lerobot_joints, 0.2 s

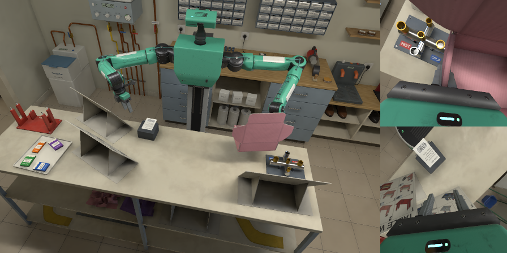R joints 68 70 -55 110 -83 96 -104, 521 -367 308, 4 24 -97, 59 78 21, 50. L joints 52 96 -73 119 64 -52 48, 469 543 159, 41 10 -91, 23 -97 0, 9. Torso joints 746. Base. Camera 1627 155 1308, -71 -9 -70, -16 99 4
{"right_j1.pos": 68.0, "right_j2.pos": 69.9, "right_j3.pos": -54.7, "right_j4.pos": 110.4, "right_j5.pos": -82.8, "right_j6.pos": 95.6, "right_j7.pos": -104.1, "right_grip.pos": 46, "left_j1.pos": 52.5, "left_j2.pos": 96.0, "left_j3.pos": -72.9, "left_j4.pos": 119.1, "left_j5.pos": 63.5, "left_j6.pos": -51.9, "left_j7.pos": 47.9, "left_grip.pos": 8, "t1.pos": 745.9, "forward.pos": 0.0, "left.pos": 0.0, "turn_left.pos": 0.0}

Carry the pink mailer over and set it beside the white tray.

{"right_j1.pos": 66.8, "right_j2.pos": 75.6, "right_j3.pos": -53.2, "right_j4.pos": 104.4, "right_j5.pos": -75.5, "right_j6.pos": 97.7, "right_j7.pos": -102.6, "right_grip.pos": 46, "left_j1.pos": 55.8, "left_j2.pos": 102.1, "left_j3.pos": -77.7, "left_j4.pos": 117.3, "left_j5.pos": 68.8, "left_j6.pos": -47.3, "left_j7.pos": 40.9, "left_grip.pos": 4, "t1.pos": 746.2, "forward.pos": 0.0, "left.pos": 0.0, "turn_left.pos": 0.0}
